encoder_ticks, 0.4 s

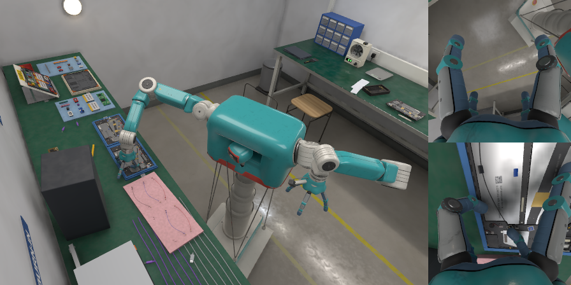R joints 30 97 -53 109 -100 63 99, 351 -547 14, 6 -14 -99, -31 94 -15, 45, tips 0 -32 112, 95 0 110, 0 26 105, -92 0 112. L joints 115 102 -75 130 -51 103 -33, 269 343 338, 0 0 -100, 0 -100 0, 126, tips 0 73 123, 73 0 123, 0 -73 123, -73 0 123. Torso joints 406. Base. Camera 1032 364 1181, -65 -37 -67, -55 84 7
2387,3152,1448,3287,908,2767,3171,45,0,-32,112,95,0,110,0,26,105,-92,0,112,3362,3208,1198,3523,1470,3221,1667,126,0,73,123,73,0,123,0,-73,123,-73,0,123,406,0,0,2048

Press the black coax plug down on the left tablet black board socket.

2383,3139,1441,3275,891,2763,3175,57,0,-32,112,96,0,108,0,39,117,-95,0,109,3363,3200,1198,3520,1470,3222,1672,126,0,73,123,73,0,123,0,-73,123,-73,0,123,405,0,0,2048
